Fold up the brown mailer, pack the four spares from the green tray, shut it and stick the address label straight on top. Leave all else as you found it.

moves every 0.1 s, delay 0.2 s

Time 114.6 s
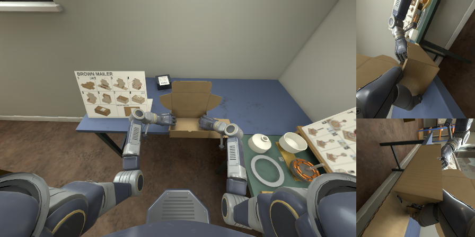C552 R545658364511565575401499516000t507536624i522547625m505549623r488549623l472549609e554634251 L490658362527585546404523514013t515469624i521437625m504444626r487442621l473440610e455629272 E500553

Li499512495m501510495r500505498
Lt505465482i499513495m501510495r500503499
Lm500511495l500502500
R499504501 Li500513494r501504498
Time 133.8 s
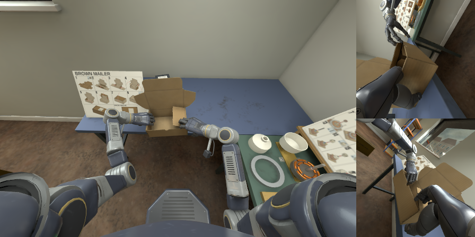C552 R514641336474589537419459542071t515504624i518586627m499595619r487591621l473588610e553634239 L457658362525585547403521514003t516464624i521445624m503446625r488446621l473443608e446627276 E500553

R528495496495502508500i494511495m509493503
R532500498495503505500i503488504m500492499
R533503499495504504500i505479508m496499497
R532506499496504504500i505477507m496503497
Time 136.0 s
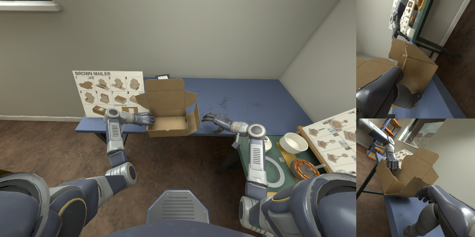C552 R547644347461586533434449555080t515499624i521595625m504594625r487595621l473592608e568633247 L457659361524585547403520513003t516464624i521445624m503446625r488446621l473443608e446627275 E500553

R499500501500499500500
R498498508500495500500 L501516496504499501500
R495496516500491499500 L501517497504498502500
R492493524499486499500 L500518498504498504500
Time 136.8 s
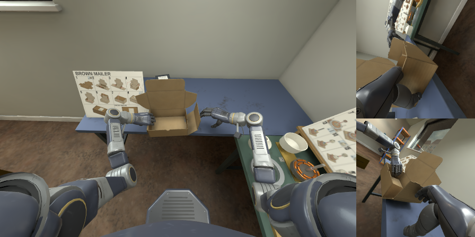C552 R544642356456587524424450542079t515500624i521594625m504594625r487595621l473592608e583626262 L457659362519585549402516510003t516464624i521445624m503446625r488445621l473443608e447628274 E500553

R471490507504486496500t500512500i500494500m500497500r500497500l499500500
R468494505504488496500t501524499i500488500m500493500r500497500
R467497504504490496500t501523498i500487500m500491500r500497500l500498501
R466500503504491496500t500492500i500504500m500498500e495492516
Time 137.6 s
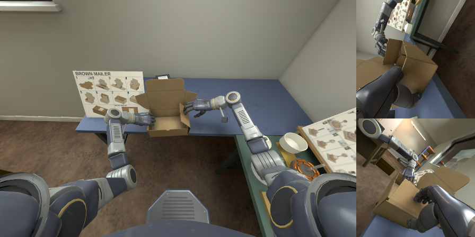C552 R519636362459590516409458504055t515514625i521583626m504585625r488588621l472589609e584615285 L457659362517586549401514509003t516463624i521444624m503445626r488445621l473443608e447628274 E500553

R487515501503499496500l500500499
R493509501l499504499
R498504501
Ri501499501
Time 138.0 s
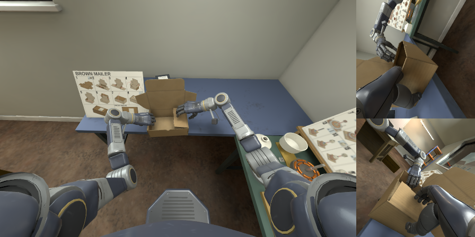C552 R511642362465591520407464497062t515509624i521588625m504585625r488586621l474582611e581615287 L457659362517586549401514509003t516463624i521444624m503445626r488445621l473443608e447628274 E500553

Rl500501499
Ri501498501l500501499
Ri500497500l500500499
R498503500502499499500t500502500i500496500m500498500r500498500l499502499
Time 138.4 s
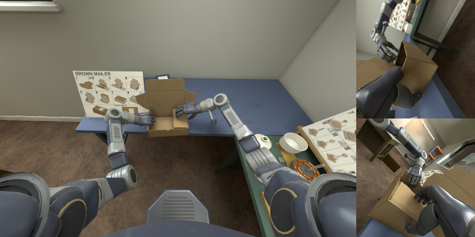C552 R510642362465591520407465497063t515509624i521588625m504585625r488586621l473586610e581615286 L457659362517586549401514509003t516463624i521444624m503445626r488445621l473443608e447628274 E500553

R497507501504497497500i500496500l499503498
R496511501506496494500t500503500i500499500m500499500l499503498
R495515502509497492500t500508500i500496500m500498500l499503498
R496517502511499491500t501516499i500492500m500496500r500497500l499501498
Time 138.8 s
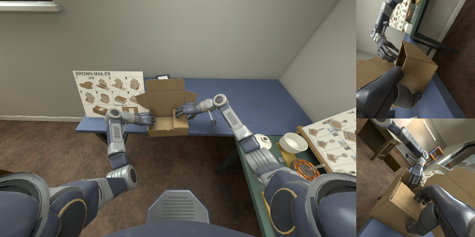C552 R510643362466591523406466495060t515510624i521586625m504584625r488584621l474582611e580616286 L457659362517586549401514509003t516463624i521444624m503445626r488445621l473443608e447628274 E500553

R499517502512501492500t502525496i500487499m500493499r500495500l499499498
R500518503511502493500t502521497i500490500m500495499e502508488
R499520503509503495500t502522496i499486499m500493499r500494500l499496499e501508488 L500521500
R497519503507502496500i499487498l499496500
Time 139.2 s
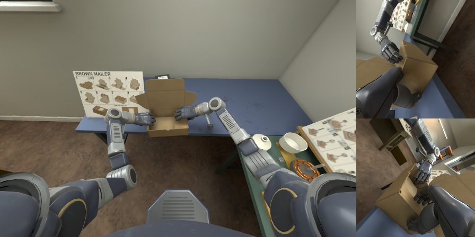C552 R510649363476590536403479489048t514517624i521582625m504580625r488581621l473582610e580618284 L457659362517586549401514509003t516463624i521444624m503445626r488445621l473443608e447628274 E500553

R496516503506501497500t504520495i499487497m500493499r500494500l500494500
R495514502t506522495i500489498m500493499r500494500l500494500
R495511502500500500500t507515498i500496500m500496500
Rt505508500i500501501m500500501
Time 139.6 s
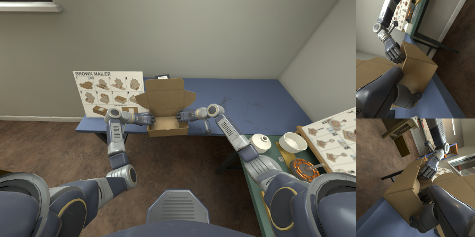C552 R511654365484586548401488490030t512526622i521571624m504572624r488575622l472577609e580620280 L456659363516586549401514508003t516463624i521444624m503446626r488445621l473443608e447628274 E500553

Rt504503501i500504501m500503501
Rt504500501i500505501m500504501
R494506500t504500500
Rt505509499i500498500m500500499
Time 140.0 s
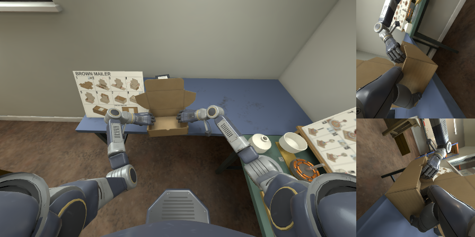C552 R511655365485586550401488491028t511526623i521570625m504570624r488571621l473573609e580621279 L456659362516586549401514508003t516463624i521444624m503446626r488445621l473443608e447628274 E500553

R498505501499499501500t506523494i500490498m500495499
R499504501t507534488i500485496m500493498
R499504500499498502500i499486496
R497503500499497503500t507533487i499485496m500492498r500496500l500496500
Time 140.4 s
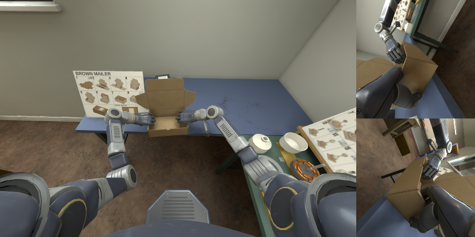C552 R511655365485586549401488490031t511525624i521572625m504570624r488571621l473573609e580621279 L457659362516586549401514508003t516463624i521444624m503446626r488445621l473443608e447629274 E500553

R496502499499497503500i499485496r500495500l500495500
R497502499499497502500t507531487i500483495m500492498
R498503500499497502500
R499503500499497503500
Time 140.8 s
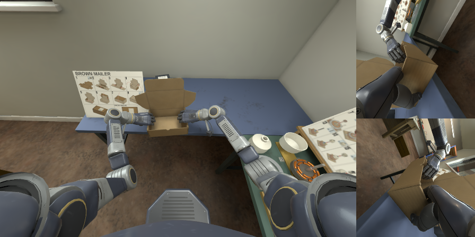C552 R513656365481585549402485488020t512532622i521567624m504566624r488568622l472569609e580621278 L456659362516586549401514508003t516463624i521444624m503446625r488445621l473443608e447629274 E500553

R499503500
R500503500499498502500i499482494
R500503500499497502500
R501503500499497502500
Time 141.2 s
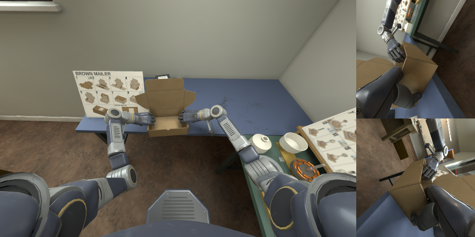C552 R513656365477584549403482485019t512533622i521568625m504567624r488566622l473568609e580621278 L457659362516586549401514508003t516463624i521444624m503446625r488445621l473443608e447629274 E500553

R501503500499498502500t506528488i500481494m501490497r500499500
Rt506527488m501490496r500495498
R500503500499499500500
hold
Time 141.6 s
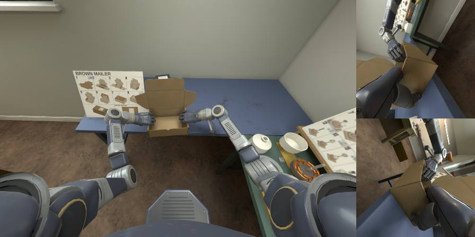C552 R514656365473584548404480482018t512535622i521569625m504567625r488566622l473568609e580621278 L457659362516586549401514508003t516463624i521444624m503446625r488445621l473443608e447629274 E500553

hold
hold
R500502500499499501500
R500501500
R500501500499499501500
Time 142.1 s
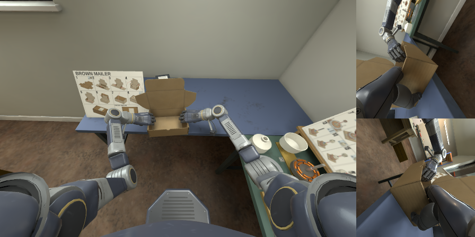C552 R514656365473584548404480482018t512535622i521569625m504567625r487565621l473568609e580621279 L457659362516586549401514508003t516463624i521444624m503446625r488445621l473443608e447629274 E500553

R500500500499499501500
Rt504526489i499479493m500489496r500497499
hold
hold
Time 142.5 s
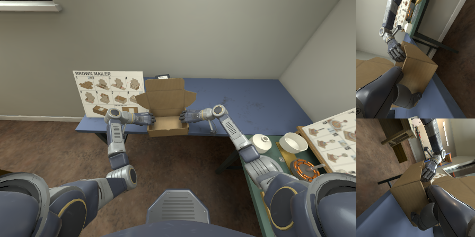C552 R514656365472584547404478481018t513535622i521569625m504567625r487565621l473568609e580621279 L457659362516586549401514509003t516463624i521444624m503446625r488445621l473443608e447628273 E500553

R499500500499500500500
R499500500499501499500
R499500500500502497500
R499501500500502496500
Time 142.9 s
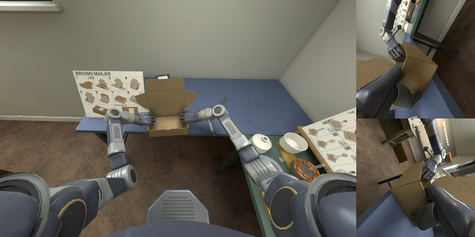C552 R514656365473584547404479482018t512535622i521569625m504567625r487565621l473568609e580621279 L457659362516586549401514509003t516463624i521444624m503446625r488445621l473443608e447628274 E500553

R499501500500502496500
hold
Rt504529487i500477492m501486495r501497500l500496500
R500501501499500499500
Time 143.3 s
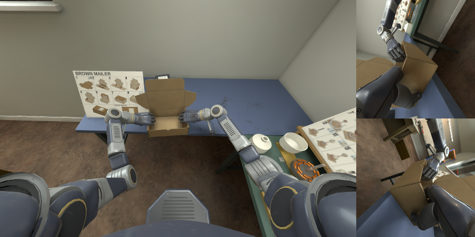C552 R514656365479585548402484484018t512534622i521568625m504567624r487565621l473568609e581621278 L457659362516586549401514509003t516463624i521444624m503446625r488445621l473443608e447628274 E500553

hold
hold
R500501500499499501500
R501501500499498503500
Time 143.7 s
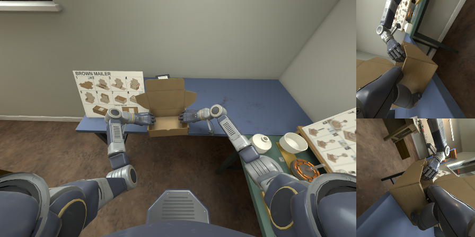C552 R514655365479585548402485485018t512534622i522568625m504566625r488564621l473564609e581621279 L457659362517586549401514509003t516463624i521444624m503446625r488445621l473443608e447628274 E500553

R501501500499497504500
R501500500499497505500
R500499500499497505500
R500499501499497504500
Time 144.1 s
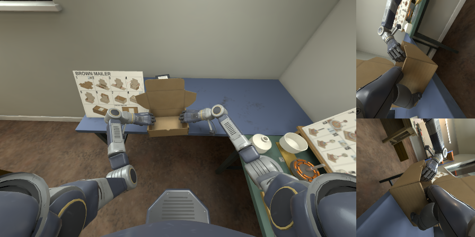C552 R514655365474584547403481482018t512534622i522568625m504566625r488564622l473564609e581621278 L457659362517586549401514509003t516463624i521444624m503446625r488445621l473443608e447628274 E500553

hold
R499498500500499501500
R499499500
hold
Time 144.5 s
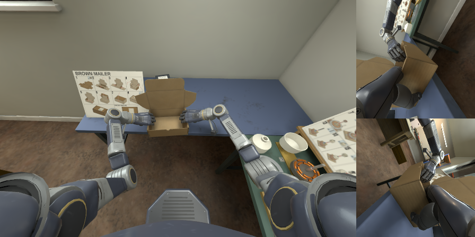C552 R514655365470584546405477480016t513534622i522567625m504565625r488564622l473564609e580621279 L457659362517586549401514509003t516463624i521444624m503446625r488445621l473443608e447628273 E500553

hold
R497500500500501499500t501515495i499489497m500494497
R496500500500502497500t500500501i500501500m500499500r500500501
R494500500500503495500t500499500i500502500m500502500r500502500l500502500
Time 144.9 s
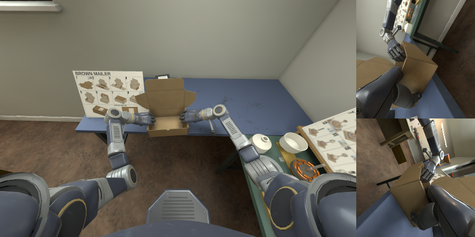C552 R514655365470583546405477481016t513535622i522566625m504565625r488564622l473564609e580621278 L457659362517586549401514509003t516463624i521444624m503446625r488445621l473443608e447628274 E500553

R492500501500505493500t500498499i500503500m500503500r500504500l500503500
R491500501500506493500t500499499i500504500m500505500r500505499l500505500
R492501501500505493500t501495499i500505500m500505500r500507500l500509500
R495501501500503496500t503495500i499502500m500504500l500508500
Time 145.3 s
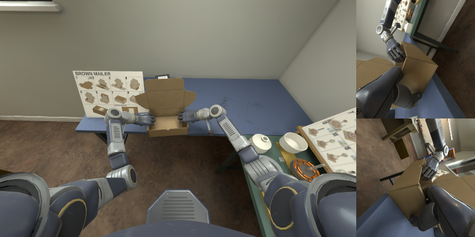C552 R512655365481585548402485487025t512528623i522569625m504567625r488567622l473566609e580621278 L457659362516586549401514508003t516463624i521444624m503446625r488445621l473443608e447629274 E500553

R498500501500501500500t504499501i499496500m500497500r499498500l499500500
R502500501499499504500t502499501i499501500m500499500l500496500e504499499
R505500501499497506500t502515498i499494499m500497500
R506500501500496507500t503529491i499486496m500495498
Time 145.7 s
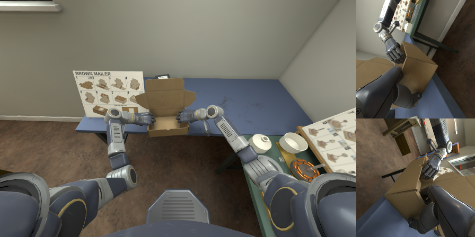C552 R511654365485586549401488490034t514521624i521571625m504569625r488570622l472572609e580621279 L457659362516586549401514508003t516463624i521444624m503446625r488445621l473443608e447629274 E500553

R505500501500496507500t504537485i499479494m500491496
R502500501500496505500t504531487m500493497
R500500500500496504500t504529488i500482495m500492498r500496500l500497500
R500499500499496504500i500481494m500491498l500496500
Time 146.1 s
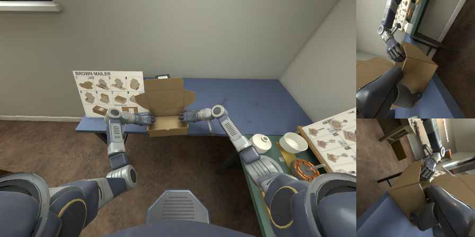C552 R514654365474584548404478485017t515534622i521566624m504566623r487567621l473569609e581621278 L457659362517586549401514509003t516463624i521444624m503446625r488445621l473443608e447628273 E500553

R500499500499496503500t504528488i500479493m500489497r500495500l500495500 L501521499505499503500
R500500501500496503500t504529487i499478492m501488496r501495498l500496500
R501499501500497503500r501494498
R501499500500497502500
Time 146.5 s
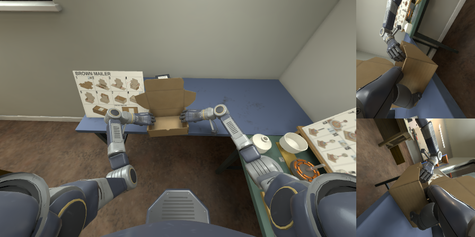C552 R514654364467583546406474480016t515535622i522566625m504565625r487564622l473565609e581620278 L457659362516586549401514509003t516463624i521444624m503446625r488445621l473443608e447629273 E500553

R501499500500498502500r500496499l500498500
hold
R500500501
hold
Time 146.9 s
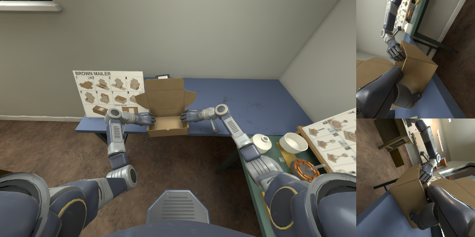C552 R514654364463582545407471477015t516535622i522566625m505565625r487564621l472563609e581620279 L457659362517586549401514509003t516463624i521444624m503445626r488445621l473443608e447628273 E500553

hold
R499499500499500500500t501522491i499484494m500491496l501499500
R497499500498501499500t500508498i500494499m500497499r500499500l500499500
R495499499498503498500t500499500i500501500m500501500r500501500l500501500
R494499498498503497500t500498500i500502500m500502500r500503500l500503500
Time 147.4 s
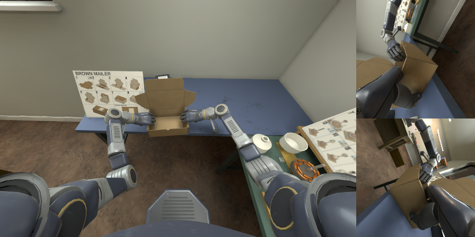C552 R514654364464582544407472478015t516535622i521566625m505565625r487563621l473563610e581620279 L457659362517586549401514509003t516463624i521444624m503446625r488445621l473443608e447628273 E500553

R492499498497503496500t500498499i500504500m500504500r500504500l500504500
R492500499497503496500t500500499i500504500m500505500r500505500l500505500
R493500499497503496500t500494500i500508500m500508500r500509500l500510500
R494501499496503495500t500496500m500505500r500506500
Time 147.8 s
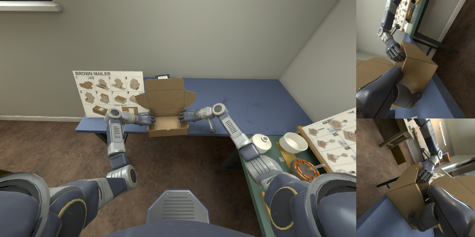C552 R512653364471585543404476483028t516526624i522570625m505568625r487567622l473566610e581620280 L457659362516586549401514509003t516463624i521444624m503446625r488445621l473443608e447629273 E500553

R495503499492503495500t500494500i499508499m500504500r500506500l500508500
R496506499489502495500t500495500
R497508500488502495500i499504500
R498508501488502495500i500498501
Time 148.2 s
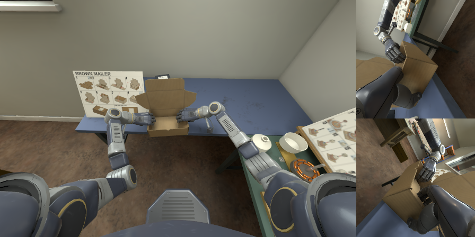C552 R511654363478591537402481489044t515518624i521579625m505574625r487575622l473576610e581618282 L457659362516586549401514508003t516463624i521444624m503446626r488445621l473443608e447629274 E500553

R499507500490501496500t500501500i500500501r500499500l500499499
R500505500493500497500t501510500i500495500m500498500r500497500l500497499
R502503501496499499500t502523496i500490499m500495499
R502502501498499501500t503535490i500482497m500491498
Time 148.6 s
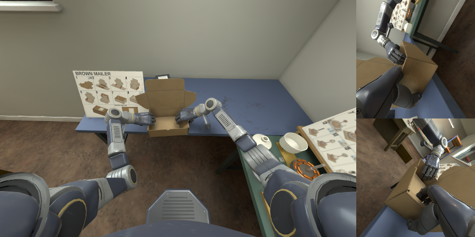C552 R510656362485596523401486494046t515516624i521579626m504575625r487576622l473577609e580614289 L457659362516586549401514509003t516463624i521444624m503446626r488445621l473443608e447629273 E500553

R501501501499499502500t503536487i500483496m500489497
R499501500500499503500t504535486i500483495m500489497r500498500l500498500
R497500499t505532487i500486496m500491498r500493500l500493501
R497500499500498502500i500486496m500491498e503499500
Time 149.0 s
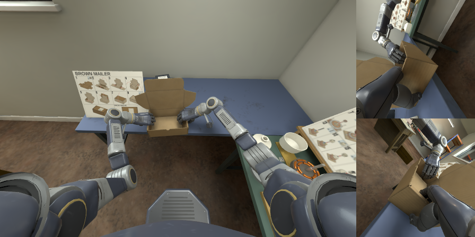C552 R512657362484597519401485493022t514530622i521567624m504567623r487573622l473575609e579613290 L456659362516586549401513508003t516463624i521444624m503446625r488445621l473443608e447629273 E500553

R497500499500498502500e502498501
R498500499500498502500i499486496
R499500499500499503500m500491497
R499500500500499503500i499485495r501494498
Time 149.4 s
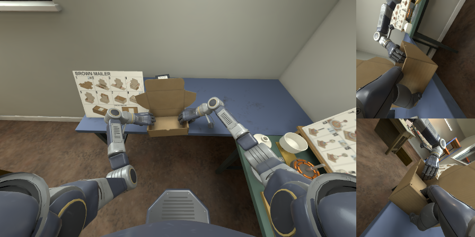C552 R513658362482596519402483492019t515532623i521566624m504566624r487567622l473568610e580613289 L457659362516586549401514508003t516463624i521444624m503446625r488445621l473443608e447629273 E500553

R500500500500498502500
R500500500500498502500
R500500500
R501500500499500501500
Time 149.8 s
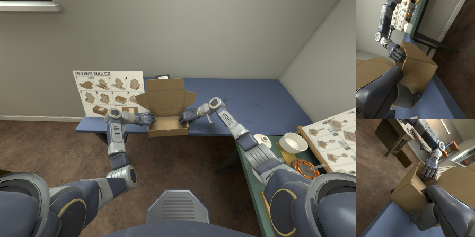C552 R514658362478596519403480489018t515533622i520567624m504566624r488566621l473568610e580614289 L457659362516586549401514509003t516463624i521444624m503445626r488445621l473443608e447629273 E500553

Ri500484495m501490496r500496499
R500500501500500501500t504530487i500481494m501487496l499499500
Rm501486496l499496500
hold
